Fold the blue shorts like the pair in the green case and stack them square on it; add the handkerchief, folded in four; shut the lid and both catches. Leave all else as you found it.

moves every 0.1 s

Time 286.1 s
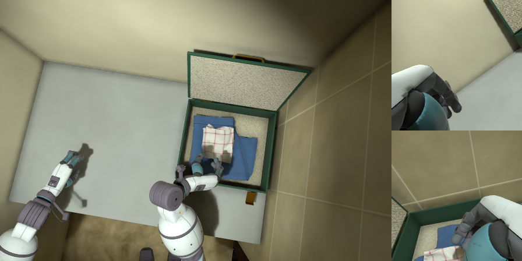C581 R511769266512571569592519465038t521529653i530587655m506588654e506787145 L375798260512591540474542413046t521475653i530410654m506409655e307767115

R496483514500487488500
R496483514500487488500
R496481514499486488500e515495505
R496479515498486488500e513493508
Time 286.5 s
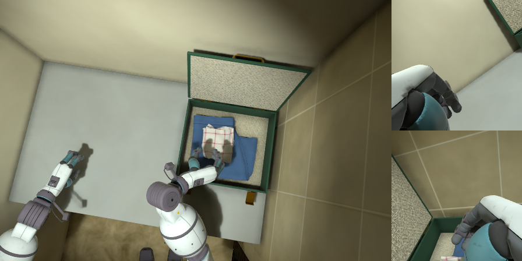C581 R509761272511570570599501483038t521529653i530587655m506588654e514784148 L375798260512591540473542413046t521475653i530410654m506409655e307767115

R495480517496486489500e516490512
R496477519495486490500e519486517
R496475521495486490500e518483519
R496474522495486490500e518482520
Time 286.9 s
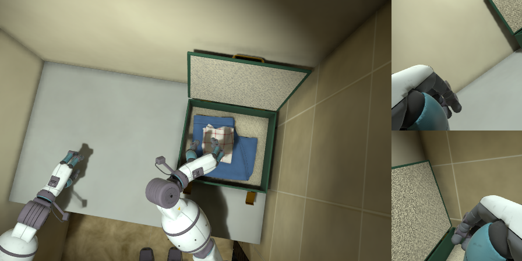C581 R507751280509574567599484504038t521529653i530587655m506588654e521779155 L376798260512591540473542413046t521475653i530410654m506409655e307767115

R495473522495486490500
R495473523494486490500
R495472524494485490500
R496472525495485490500
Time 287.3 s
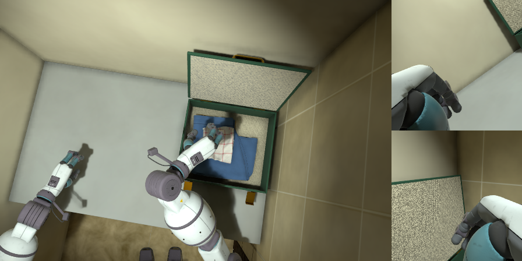C581 R505740290508578562592470526038t521529653i530587655m506588654e527770165 L375798260512591540474542413046t521475653i530410654m506409655e307767115

R497473525495486490500e516476521
R497473524495486490500e516474521
R499474524495486490500e515475519
R499476523495485490500e514476517
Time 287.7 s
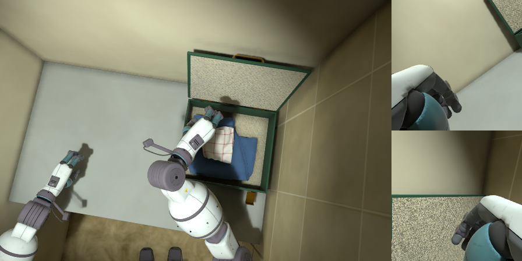C581 R504729300509582557579459546038t521529653i530587655m506588654e533759174 L375798260512591540474542413046t521475653i530410654m506409655e307767115

R500478523494485491500e514476516
R502476524494485492500
R504476526494485492500
R506475528494484493500
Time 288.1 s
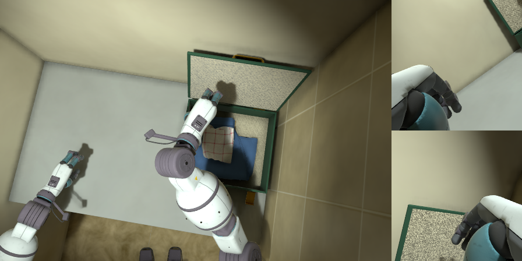C581 R504720311508586551560455566038t521529653i530587655m506588654e538748182 L375798260512591540473542413046t521475653i530410654m506409655e307767115

R508473530493484494500
R510472530493484495500
R509474530493484495500
R509478529494484494500e507465516
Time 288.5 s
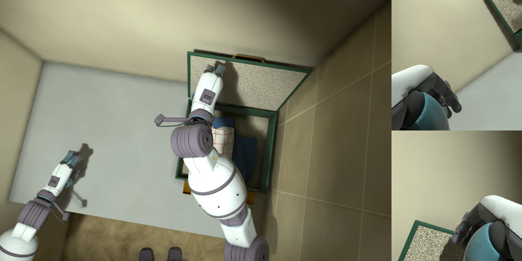C581 R508709323506590542539459582038t521529653i530587655m506588654e541734190 L375798260512591540474542413046t521475653i530410654m506409655e307767115

R509480527494484494500
R509484524493484495500
R508490523493485495500
R510497528495490497500
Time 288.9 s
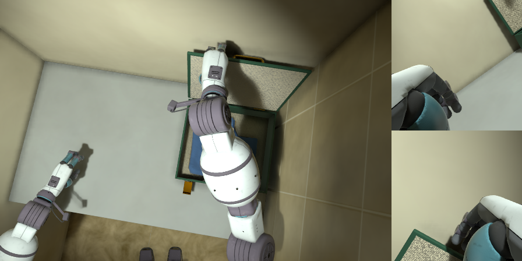C581 R512703333506594534517466592038t521529653i530587655m506588654e541720196 L376798260512591540473542413046t521475653i530410654m506409655e307767115

R512502533497495499500
R510510529498498500500
R507514519498500501500
R504511508
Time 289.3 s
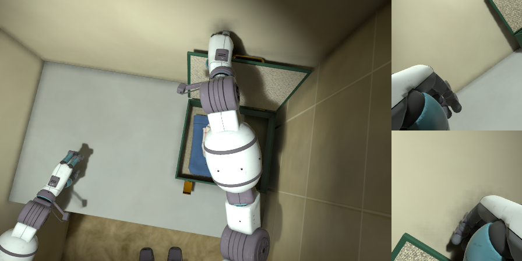C581 R516708344505595530514470594038t521529653i530587655m506588654e536713201 L375798260512591540474542413046t521475653i530410654m506409655e307767115

hold
R500499499501500500500
hold
R499501501
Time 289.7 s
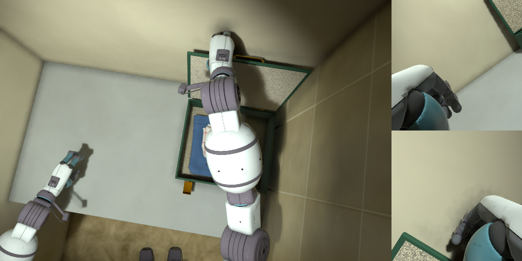C581 R516707343505595530514469594038t521529653i530587655m506587654e536713201 L375798260512591540473542413046t521475653i530410654m506409655e307767115

hold
Re497503501
Re489509502
Re480514503
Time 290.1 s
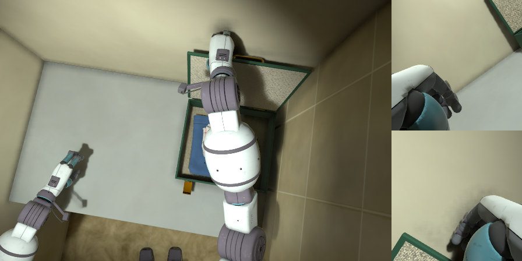C581 R516707344505595531514469594038t521529653i530587655m506588654e534715202 L376798260512591540473542413046t521475653i530410654m506409655e307767115

Re476514504
Re475513504
Re475512504
Re474511504
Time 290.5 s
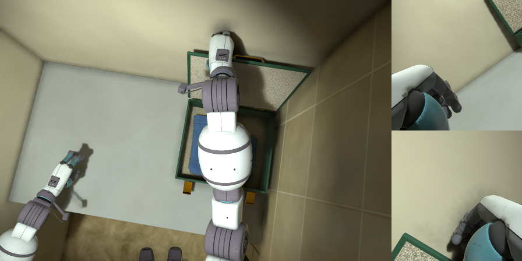C581 R516707344505595531514469594038t521529653i530587655m506588654e524720203 L375798260512591540474542413046t521475653i530410654m506409655e307767115

Re479507503
R500501500
hold
hold
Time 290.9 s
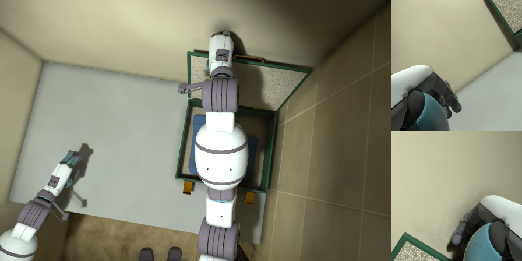C581 R516708344505595531514469594038t521529653i530587655m506588654e519722204 L375798260513591540474542413046t521475653i530410654m506409655e307767115

hold
hold
R500503500
R500507499
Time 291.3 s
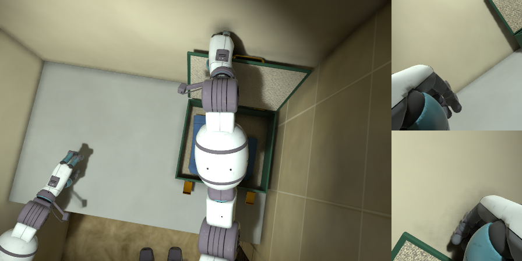C581 R516708344505595531514469594038t521529653i530587655m506588654e519722204 L375798260513591540474542413046t521475653i530410654m506409655e307767115

R500512499
R501515500
R501516500
R501516500
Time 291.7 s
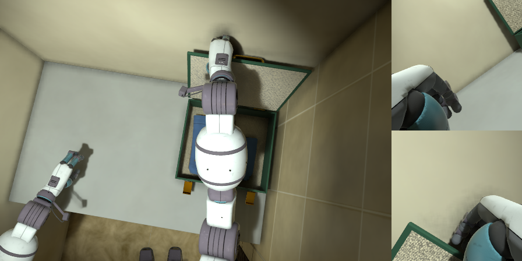C581 R516714343505595531514469594038t521529653i530587655m506588654e519726202 L375798260513591540473542413046t521475653i530410654m506409655e307767115

R500516499
R500516499
R500513500
R501509500
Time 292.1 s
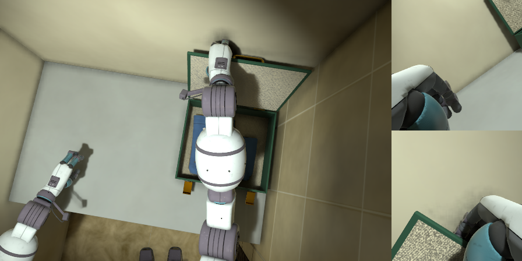C581 R516720343505595531514469594038t521529653i530587655m506588654e519730201 L375798260513591540473542413046t521475653i530410654m506409655e307767115

R500505500
R500502500
hold
hold
R499500495501500500500t500504500i500496500m500497500
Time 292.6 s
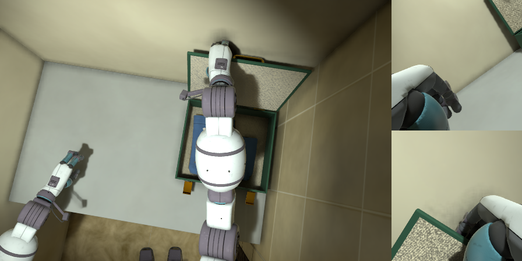C581 R516721343505595531514469594038t521529653i530587655m506588654e519730200 L375798260512591540473542413046t521475653i530410654m506409655e307767115

R498499489502500500500t500506500i500495500m500495500
R498499483503500500500i500495500
R497498478503500500500t500502500i500498500m500501500
R496499476503500500500t501506498i500496498m500500499
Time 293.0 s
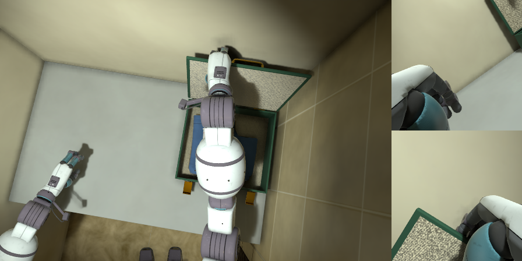C581 R515721337505594534514465593029t521534653i530583655m506584654e521738196 L375798260513591540473542413046t521475653i530410654m506409655e307767115

R496500476503500499500t501512497i500493498m500497499
R496501477503500499500t501510497
R496501477504500500500t500507498i500495499
R496502477504500500500t499491502i500504501m500500501
